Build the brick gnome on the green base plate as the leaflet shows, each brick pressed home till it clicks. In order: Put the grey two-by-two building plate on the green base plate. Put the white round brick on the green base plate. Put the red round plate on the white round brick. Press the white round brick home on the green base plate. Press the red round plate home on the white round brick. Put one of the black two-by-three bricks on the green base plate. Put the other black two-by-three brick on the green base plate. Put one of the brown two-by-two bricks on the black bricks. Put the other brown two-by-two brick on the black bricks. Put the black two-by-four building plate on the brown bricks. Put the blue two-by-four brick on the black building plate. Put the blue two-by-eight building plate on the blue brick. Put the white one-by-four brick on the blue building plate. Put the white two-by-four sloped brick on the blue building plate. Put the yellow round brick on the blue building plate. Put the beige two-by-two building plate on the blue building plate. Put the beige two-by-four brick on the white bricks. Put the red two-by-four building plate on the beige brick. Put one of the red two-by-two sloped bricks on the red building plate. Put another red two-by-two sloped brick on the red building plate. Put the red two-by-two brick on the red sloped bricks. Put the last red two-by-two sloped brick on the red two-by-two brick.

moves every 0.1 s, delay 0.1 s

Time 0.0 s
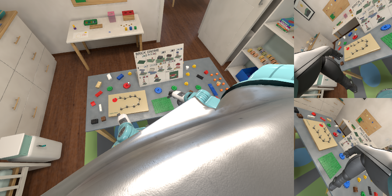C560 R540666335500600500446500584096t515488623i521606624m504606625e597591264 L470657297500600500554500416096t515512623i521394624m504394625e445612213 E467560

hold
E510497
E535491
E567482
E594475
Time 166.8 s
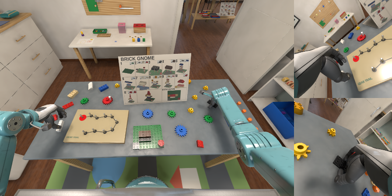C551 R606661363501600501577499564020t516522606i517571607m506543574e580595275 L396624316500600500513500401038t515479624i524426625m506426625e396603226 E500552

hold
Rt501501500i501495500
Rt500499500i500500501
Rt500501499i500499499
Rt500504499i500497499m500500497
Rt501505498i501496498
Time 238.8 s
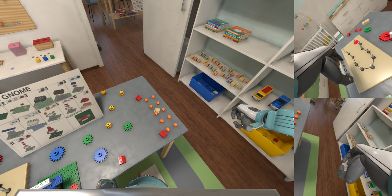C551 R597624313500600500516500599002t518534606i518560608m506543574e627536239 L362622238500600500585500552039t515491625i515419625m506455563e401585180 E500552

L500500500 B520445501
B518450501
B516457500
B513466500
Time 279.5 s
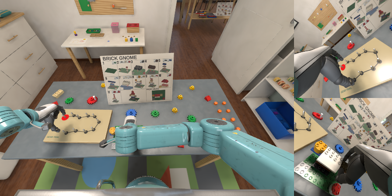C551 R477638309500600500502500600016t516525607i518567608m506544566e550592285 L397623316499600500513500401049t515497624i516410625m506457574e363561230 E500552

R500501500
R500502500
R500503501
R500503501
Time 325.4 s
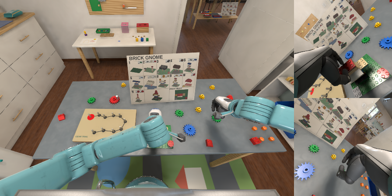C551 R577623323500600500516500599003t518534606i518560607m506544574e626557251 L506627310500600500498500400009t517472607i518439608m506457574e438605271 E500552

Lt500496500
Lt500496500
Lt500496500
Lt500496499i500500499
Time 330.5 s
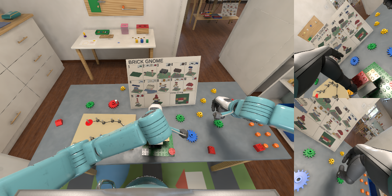C551 R577623323500600500516500599003t518534606i518560607m506544574e626557249 L506617310501600502498502400096t515512623i524396625m506394626e441603270 E500552

B538501500
B522501500
hold
hold
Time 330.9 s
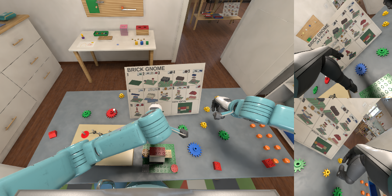C552 R577623323500600499516501599003t518534606i518560607m506544574e626557250 L506618310501600501498501400096t515512623i524396625m506394626e441603271 E500552

hold
hold
hold
hold
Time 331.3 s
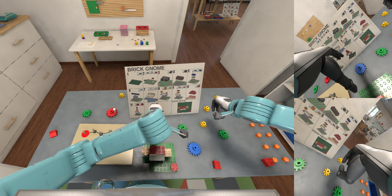C551 R577623323500600500516500599003t518534606i518560607m506544574e626557251 L506617310501600502498502400096t515512623i524396625m506394626e441603272 E500552

hold
L479504501500501500500t500496501i500505500m500505499
L458507501500502500500t500490502i500511501m500510500
L447509500500505500500t500488501i500510500m500512500
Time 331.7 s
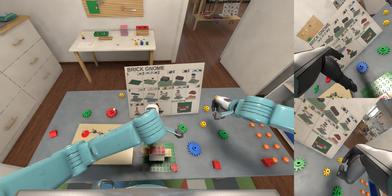C551 R577623323500600500516500599003t518534606i518560607m506544574e626557251 L500618311501600502497502400096t515510624i524400626m506397625e437604272 E500552

L447509501500508500500t500488500i500506499m500512500e437497486
L445509501500511500500t500490500i500507499m500512500e431489484
L443509501500514500500t500489500i500510500m500512500e426481479
L441510501499516500500t500488500i500510500m500512500e425471474
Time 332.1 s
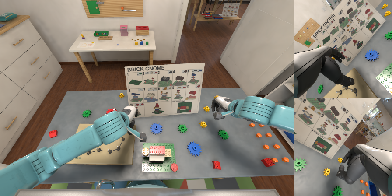C551 R577623323500600500516500599003t518534606i518560607m506544574e626557251 L477622311501600502484502401067t515495625i524412626m506413625e411603266 E500552

L441510501499516501500t500490500i500511500m500511500e428460472
L441510501500517501500t500492500i500504500m500505500
L441511501500518500500t500498500i500505500m500503500
L441511501499519500500t500497500i500503500
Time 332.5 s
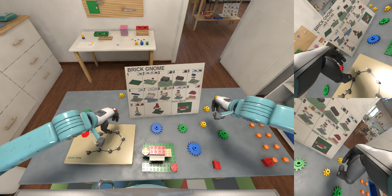C551 R577623323500600500516500599003t518534606i518560607m506544574e626557251 L452627312501600501460501408045t515483625i524422626m506424625e381587255 E500552

L441510502499519500500t500499499m500502499
L442509502500519500500t500494499i500504499m500504499
L443509501500518499500t500499500i500501500m501500500
L445508501500516500500m500499501
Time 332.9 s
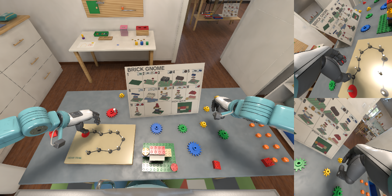C551 R577623323500600500516500599003t518534606i518560607m506544574e626557251 L428631313500600500436500423037t515479624i524427625m506427625e364562246 E500552

L447508502500515500500i500499500
L447510502500515500500
L445511501500516500500
L443510501500516500500
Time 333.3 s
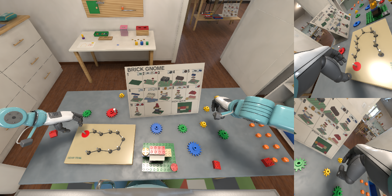C551 R577623323500600500516500599003t518534606i518560607m506544574e626557251 L404635314500600500421500439040t515480624i524426625m506426626e361552244 E500552

L441510501500515500500
L441512501500513500500
L444514501500511501500
L455515500500508501500
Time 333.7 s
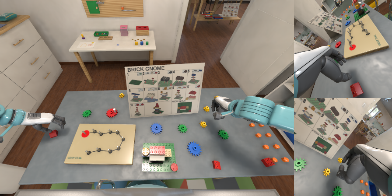C551 R577623323500600500516500599003t518534606i518560607m506544574e626557251 L380639315501600500410501456040t515480624i524426625m506426626e363556245 E500552

L473518500
L487517500
L496509500500500501500
hold
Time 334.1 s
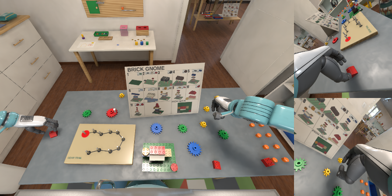C551 R577623323500600500516500599003t518534606i518560607m506544574e626557251 L369646315501600500408501461040t515480624i524426625m506426626e366565250 E500552

L500500500
hold
L500505500
L499513501
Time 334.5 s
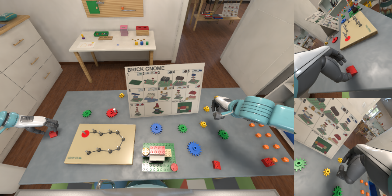C551 R577623323500600500516500599003t518534606i518560607m506544574e626557251 L369646315500600500408500461040t515480624i524426625m506426626e366565250 E500552

L499519501500501500500
L499521501
L500516500
L500508499
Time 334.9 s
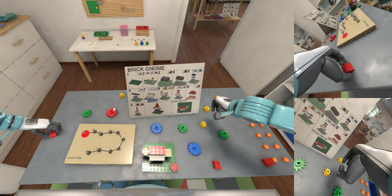C551 R577623323500600500516500599003t518534606i518560607m506544574e626557251 L369654315501600500408501461040t515480624i524426625m506426626e369571253 E500552

hold
L500500500
Lt500494500i500505500m500506500
Lt500489500i500510500m500511500
Lt500488500i500512500m500513500
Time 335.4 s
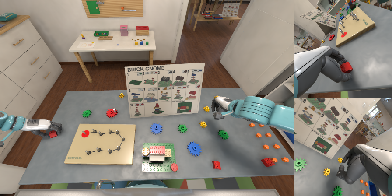C551 R577623323500600500516500599003t518534606i518560607m506544574e626557251 L369655315500600500408500461037t515479625i524427625m506427626e370572254 E500552

Lt500494500i500509500m500505500
Lt501493498i499501499m500502498
Lt501484495i499503498m500504496
Lt502479493i498506497m500508496
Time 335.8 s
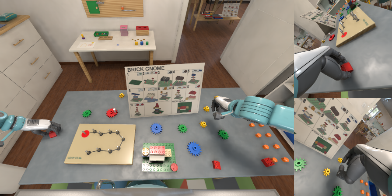C551 R577623323500600500516500599003t518534606i518560607m506544574e626557251 L369655315500600500408500461028t515476625i524434626m506433626e370572254 E500552

Lt502482494
Lt501482495i499511497m499511496
hold
hold
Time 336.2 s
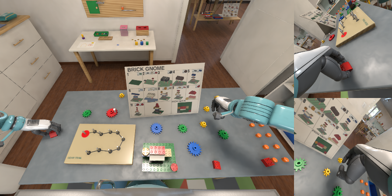C551 R577623323500600500516500599003t518534606i518560607m506544574e626557251 L369655315500600500408500461026t516473624i524432625m507432625e370572254 E500552

L500489500
L503477500
L514467497500504500500e485472486
L530465494500509500500e485469485
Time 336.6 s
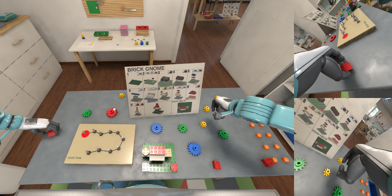C551 R577623323500600500516500599003t518534606i518560607m506544574e626557251 L369650315500600500408500461026t515474624i524433625m506433625e368569251 E500552

L546471490500514500500e489475488
L556480488500519499500e494484494
L560484488500523499500
L561486488499525499500
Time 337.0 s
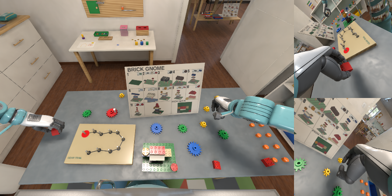C551 R577623323500600500516500599003t518534606i518560607m506544574e626557251 L386638311499600500402500480026t515474624i524433625m506433625e363558247 E500552

L561487487499527499500
L561487487500529500500
L561487488500530500500
L561487488500531499500
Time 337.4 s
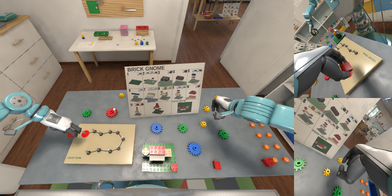C551 R577623323500600500516500599003t518534606i518560607m506544574e626557251 L412632305499600500402499519026t515474624i524433625m506433625e365561251 E500552

L560487488499532499500
L560487488499532500500
L561487488500532500500e535522543
L561487487500531500500
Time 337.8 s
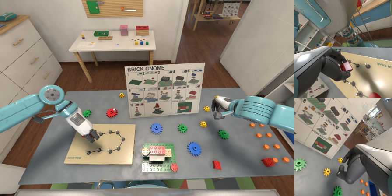C551 R577623323500600500516500599003t518534606i518560607m506544574e626557251 L437627299500600500421500561026t515474624i524433625m506433625e375573264 E500552

L560486487499531500500
L561487487499530499500
L561487488500528499500
L561487488500526499500t502481495i498509498m500510497e561496540
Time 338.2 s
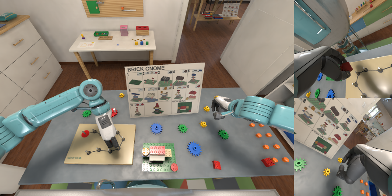C551 R577623323500600500516500599003t518534606i518560607m506544574e626557251 L463621294500600500456500590026t515474624i524433625m506433625e396580283 E500552

L561487487500524500500e562482540
L560488487500521500500e564479533
L557494488500517499500e562481523
L550502489500513499500e555488512
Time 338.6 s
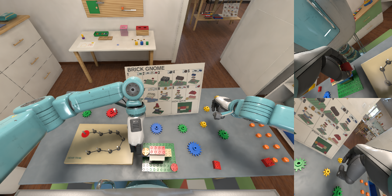C551 R577623323500600500516500599003t518534606i518560607m506544574e626557251 L489616288499600500490500600026t515474624i523433625m507433625e423576298 E500552

L532512493500507499500
L514518497500503499500
L503514500
L500505500
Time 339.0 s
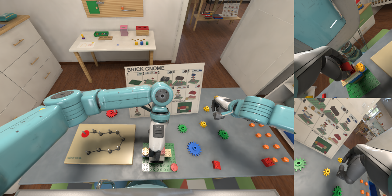C551 R577623323500600500516500599003t518534606i518560607m506544574e626557251 L503620285500600500503500600026t515474624i523433625m507433625e439574300 E500552

hold
hold
L500502499500501500500
L500504498
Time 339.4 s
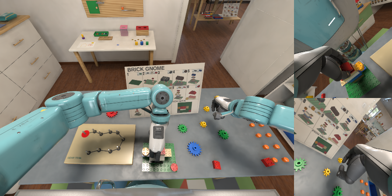C551 R577623323500600500516500599003t518534606i518560607m506544574e626557251 L503621285500600500503500600026t515474624i523433625m507433625e439575300 E500552

L500505498500501501500
L500504500
L500504500
L500504500
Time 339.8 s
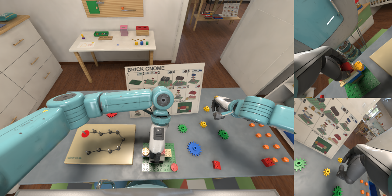C551 R577623323500600500516500599003t518534606i518560607m506544574e626557251 L503623284499600500505500600026t515474624i523433625m507433625e439575300 E500552

L501503498
hold
hold
hold
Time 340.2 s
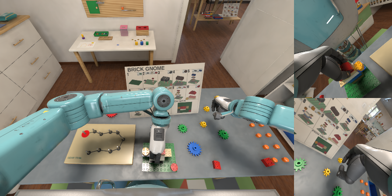C551 R577623323500600500516500599003t518534606i518560607m506544574e626557251 L504624284500600500505500600026t516474624i523433625m507433625e440576299 E500552

hold
L499503500t503472490i499513496m499513495
L499506500t503466487i498516495m499516494
L499508500
L499509500t504466487i498516495m499517493
L499509500
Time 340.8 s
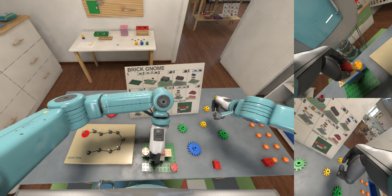C551 R577623323500600500516500599003t518534606i518560607m506544574e626557251 L503625284500600500505500600025t515474624i523433625m507433625e440576299 E500552

L499510500
L499511500
hold
L499512500
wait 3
Rt500499502i499501503
Rt500492510i498510512m500501509
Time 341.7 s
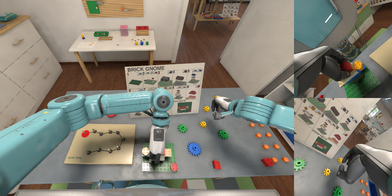C551 R577623323500600500516500599003t518534606i518560608m506544574e626557251 L504625284500600500505500600025t516474624i524434625m507434625e440576299 E500552

Rt500476517i498526517m499511532
Rt500463515i505539512m498541547
Rt498467507m500554539
Rt499480501m501543517
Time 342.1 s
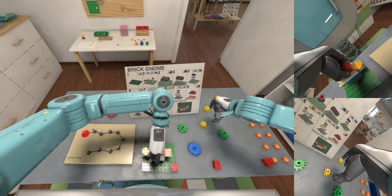C551 R577623323500600500516500599063t518504625i519595626m504568618e626557251 L504625284500600500505500600025t516474624i524434625m507434625e440576299 E500552

Rt498490498i503503500m502520502
Rt499494499i502502500m501513499
Ri501503499
hold
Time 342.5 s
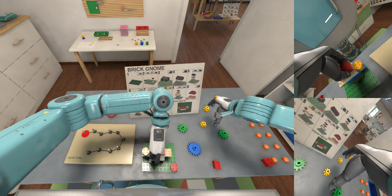C551 R577623323500600500516500599096t516489623i524603625m506603626e626557251 L504625284500600500505500600025t516474624i524434625m507434625e440576299 E500552

Rt499509502i500496501m500495500 L499509501t502477493i499510497m499511496
Rt499515502i500492500m500488500 L499504501500500500500t500494499i500503500m500503500
Rt500516501i501492499m500488500 L499500501t500501500i500499500m500499500
Rt500511500i501494499m500489500 L500500501t500501500i500499500m500499500
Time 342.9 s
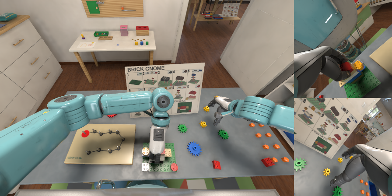C551 R577623323500600500516500599082t515499625i523595627m506597625e626557251 L503625284500600500505500600027t515475625i524433625m507433625e439576299 E500552

Rt500509500i500493499m500488500 L500500500t500501500i500498500m500499500
Rt500512500i500489500m500488500 Lt500502500i500498500m500498500
R503501501500501500500t500512500i500489500m500488500 L500496500t500505500i500495500m500495500
R511504505500503500500i500488500m501493500 L499486501i500497500
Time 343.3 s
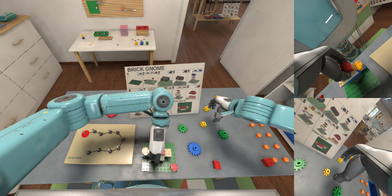C551 R577623323500600500516500599055t515513625i524584626m506583626e626557251 L503625284500600500505500600032t515478625i524430625m507431625e439576299 E500552

R522507510500507500500t500502500i500495500m501495500 L494477503500498500500t500502500i500498500
R534510515500513500500t500498500i500499500m500499500 L479475510500489500500
R544513519500518500500t500503499i500498499m500497499 L465479516500479500500t500499500
R550515522500524500500t500502500i500497500m500498500 L459488518500471500500
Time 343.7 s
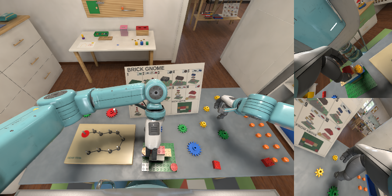C551 R588626328500600500530501595045t515517625i524577626m506577625e626557251 L497616287500600500494500600038t515481625i524427625m507427625e434573301 E500552

R553516523500528500500t500503500i500498500m500498500 L461496518499467500500
R554516523501530499500t500499500i500500501 L464499517499466500500
R555517523501530499500t500500499i500499500 L466500515500466500500e446496478
R554517523500529499500t500499500i500499500 L469501514500466500500e450494476
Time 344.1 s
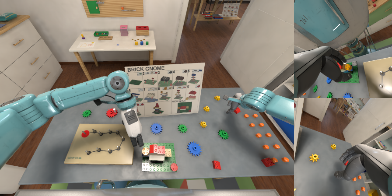C551 R610633337499600500565501576041t515519624i524575626m507574625e625560254 L482613295500600500449500586038t515480625i524427625m507427625e409573296 E500552

R553517523500526499500t500501500 L470501514499465500500
R549517522500521499500t500500501e482512526 L471500514499465500500
R541518518501515499500 L472500513500466500500
R526519512501508499500 L473500512500466500500
